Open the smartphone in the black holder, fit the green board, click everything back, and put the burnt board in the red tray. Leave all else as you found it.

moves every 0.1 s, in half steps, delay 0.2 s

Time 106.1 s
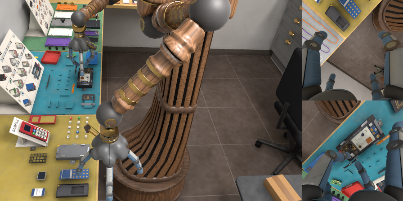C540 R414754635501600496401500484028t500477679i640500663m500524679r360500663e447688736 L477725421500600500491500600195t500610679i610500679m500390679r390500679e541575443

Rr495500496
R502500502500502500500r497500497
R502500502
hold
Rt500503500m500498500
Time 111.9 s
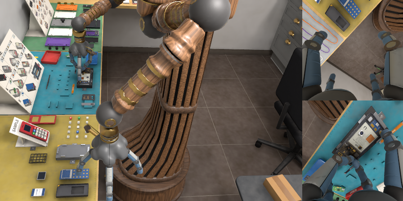C540 R413762635500600496400500494000t500492677i617500677m500510677r371500671e451693735 L477725421500600500491500600195t500610679i610500679m500390679r390500679e541575443

R502496502
hold
hold
hold
R502496502500492500500t500515490i499500500m500478485
R502490502500486500500t500514491m500479486
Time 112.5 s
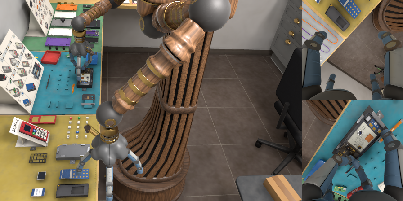C540 R413762635500600496400500497000t500492677i617500677m500510677r371500671e452694735 L477725421500600500491500600195t500610679i610500679m500390679r390500679e541575443

R500484502t500513492m500480487
R500478502498496502500m500481487
R502472502t500512492m500481488
R502470502500500500500m500482488
R502482502
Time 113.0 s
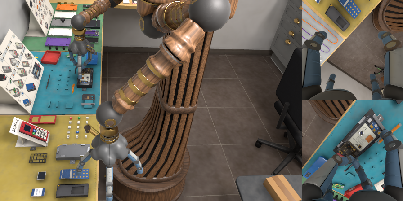C540 R413758635500600496401500490000t500492678i616500677m500510677r371500671e450692735 L477725421500600500491500600195t500610679i610500679m500390679r390500679e541575443

hold
hold
hold
R486498508
R471498519502500500500
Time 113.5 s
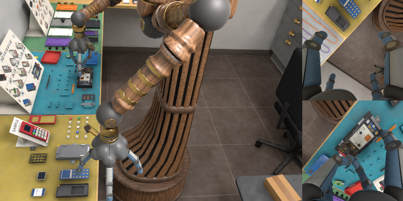C540 R413755635500600496401500490000t500492677i616500677m500510677r371500671e449690736 L477725421500600500491500600195t500610679i610500679m500390679r390500679e541575443

R451500530e484478506
R437506536502500500500
R435522536
R443540532502500502500
R465548521
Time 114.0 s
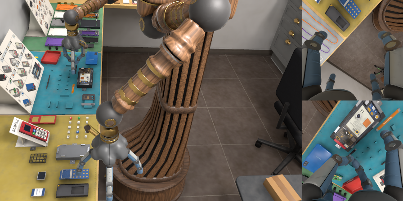C540 R401756641501600497401501490000t500492677i616500677m500510677r371500671e447687737 L477725421500600500491500600195t500610679i610500679m500390679r390500679e541575443

R486546510502500502500
R498536504
R502524502
R502514502
R502510502
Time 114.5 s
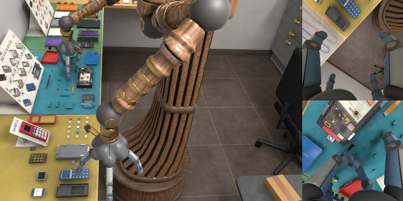C540 R394767645501600499401500490000t500492677i616500677m500510677r371500671e447689735 L477725421500600500491500600195t500610679i610500679m500390679r390500679e541575443

hold
R502502502
hold
hold
hold
Rt500510494i503500499m500485490r499500499
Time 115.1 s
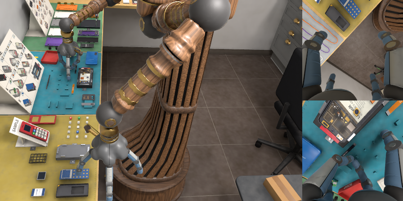C540 R394769645500600498401500490000t500492677i616500677m500510677r371500671e448690735 L477725421500600500491500600195t500610679i610500679m500390679r390500679e541575443

Rt500504497i506500497m500492495r493500494
Rt500497500i517500490m500501500r488500490
Rt500494502i519500489m500504502r485500488
R500498502t500494502i518500489r488500491
R500494502i513500490
R502488502t500499500i510500491e492490500
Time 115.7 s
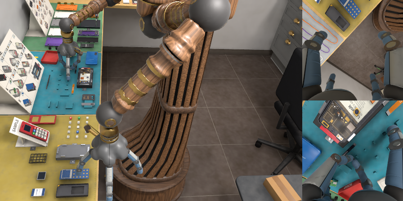C540 R394769645500600499401500490004t500488678i633500667m500512678r358500661e448690735 L477725421500600500491500600195t500610679i610500679m500390679r390500679e541575443

R502482502i507500494
R502472500
R504464500
R514454494
R529448483
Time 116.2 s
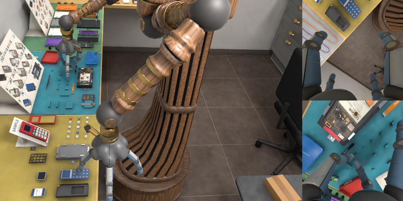C540 R394764645500600499401500490008t500486679i646500657m500514679r354500657e446688736 L477725421500600500491500600195t500610679i610500679m500390679r390500679e541575443

R547456469498500500500
R561476456e494510488
R565492456e492516484
R557498460498500498500e493518482
R545500469
